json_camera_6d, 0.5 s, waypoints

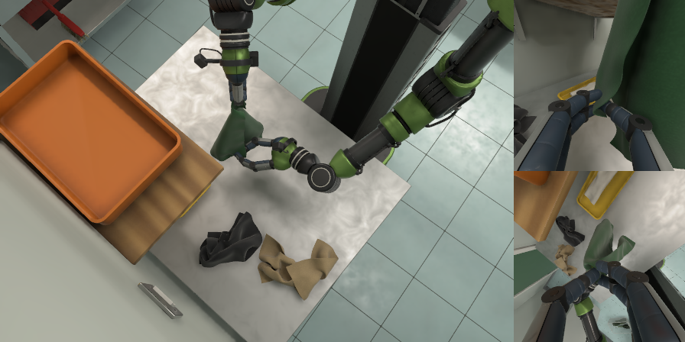R -42 -167 1021, 1 51 86, -7 -86 51, 0, tips 0 -8 145, 12 3 147, -12 3 146. L -42 -45 1221, -97 2 23, 5 -95 29, 0, tips 0 4 146, 12 -5 147, -12 -4 147. Base. Camera 2141, 0 -28 -96
{"right": {"position": [-0.042, -0.167, 1.021], "rotation": [-0.998, 0.062, -0.029, -0.068, -0.856, 0.512], "gripper": 0.000, "thumb": [0.000, -0.008, 0.145], "index": [0.012, 0.003, 0.147], "middle": [-0.012, 0.003, 0.146]}, "left": {"position": [-0.042, -0.045, 1.221], "rotation": [-0.222, -0.298, -0.928, 0.053, -0.955, 0.293], "gripper": 0.000, "thumb": [0.000, 0.004, 0.146], "index": [0.012, -0.005, 0.147], "middle": [-0.012, -0.004, 0.147]}, "base": [0.000, 0.000, 0.000]}

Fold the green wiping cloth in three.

{"right": {"position": [-0.050, -0.163, 1.028], "rotation": [-0.925, 0.248, -0.289, -0.360, -0.818, 0.449], "gripper": 0.000, "thumb": [0.000, 0.017, 0.130], "index": [0.012, -0.018, 0.135], "middle": [-0.012, -0.015, 0.135]}, "left": {"position": [-0.020, -0.022, 1.209], "rotation": [-0.333, -0.417, -0.846, 0.073, -0.906, 0.418], "gripper": 0.000, "thumb": [0.000, -0.023, 0.129], "index": [0.012, 0.017, 0.135], "middle": [-0.012, 0.016, 0.135]}, "base": [0.000, 0.000, 0.000]}
